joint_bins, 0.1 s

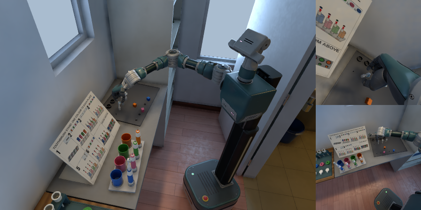R joints 84 61 -88 85 53 -73 71, 634 -394 131, -1 0 -100, 77 -64 -1, 17, tips 15 24 124, 15 69 125, 7 43 74, -10 40 66, -22 39 60. Torso joints 714. Base. Camera 749 643 1002, -26 -70 -66, -94 33 2

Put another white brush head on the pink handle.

127 130 126 125 129 133 126 45 128 128 128 128 128 128 128 128 128 128 128 128 128 128 128 128 128 128 128
